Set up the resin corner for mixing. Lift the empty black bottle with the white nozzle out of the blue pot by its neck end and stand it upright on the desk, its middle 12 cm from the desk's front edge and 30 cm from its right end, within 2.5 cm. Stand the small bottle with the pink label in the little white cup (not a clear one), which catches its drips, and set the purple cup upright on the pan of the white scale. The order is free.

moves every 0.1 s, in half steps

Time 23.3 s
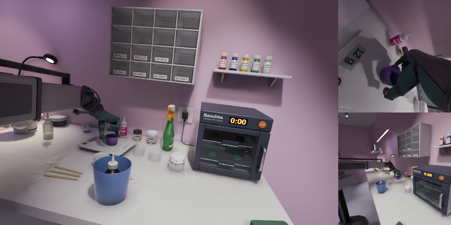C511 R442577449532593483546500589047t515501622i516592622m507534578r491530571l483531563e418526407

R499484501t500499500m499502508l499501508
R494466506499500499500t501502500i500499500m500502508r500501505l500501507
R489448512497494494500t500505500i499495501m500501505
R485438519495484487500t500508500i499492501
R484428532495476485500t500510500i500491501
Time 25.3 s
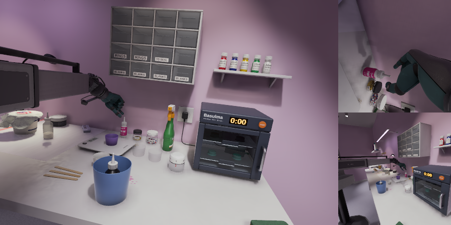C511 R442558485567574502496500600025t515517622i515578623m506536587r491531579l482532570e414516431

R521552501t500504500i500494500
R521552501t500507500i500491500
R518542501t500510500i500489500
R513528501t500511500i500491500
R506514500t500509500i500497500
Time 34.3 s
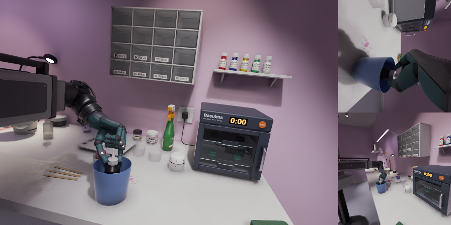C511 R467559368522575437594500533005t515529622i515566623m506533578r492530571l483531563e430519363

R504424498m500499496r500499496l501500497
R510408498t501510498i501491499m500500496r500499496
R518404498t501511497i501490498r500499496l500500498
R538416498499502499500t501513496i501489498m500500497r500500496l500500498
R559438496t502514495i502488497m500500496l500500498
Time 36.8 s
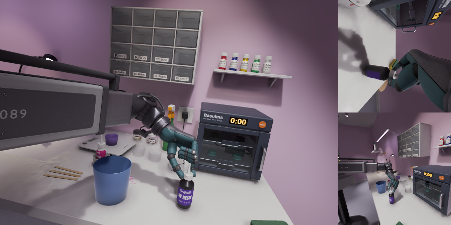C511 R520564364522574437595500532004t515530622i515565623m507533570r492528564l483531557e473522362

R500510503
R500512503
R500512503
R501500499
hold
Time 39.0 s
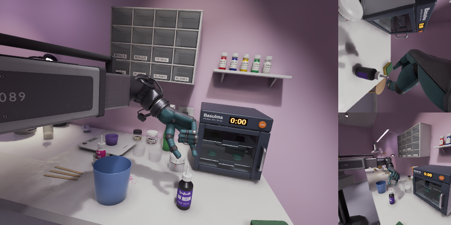C511 R518549369525575438593500537018t515521622i515575623m507534581r492530574l482531566e471512364

R494412533497502500500t500489500i500511499r500501503l500502504
R495428526t500489500i500511499m500501503l500501502
R498448517t500492500m500501503r500501502l500501502
R500472508m500502503l500500502
Ri500501500r500501501
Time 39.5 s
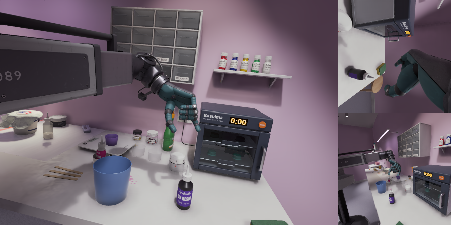C511 R517535374524574437593500536038t515508622i515587622m507536586r492531578l482532570e470498370

hold
hold
hold
hold
hold
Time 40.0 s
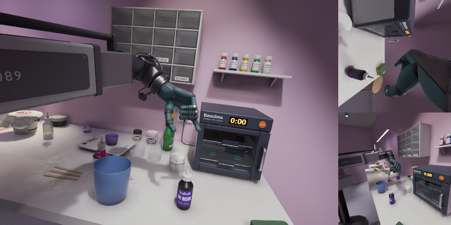C511 R517535374524574437593500536039t515508622i515587622m507536587r492532578l482532570e470498370

hold
hold
hold
hold
hold
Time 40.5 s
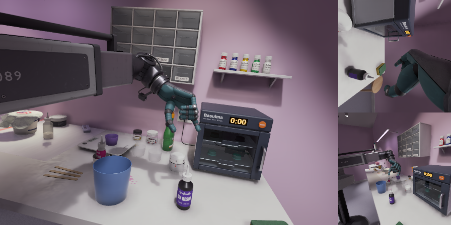C511 R517535374524574437593500536039t515508622i515587622m507536587r492532578l482532570e470498370

done
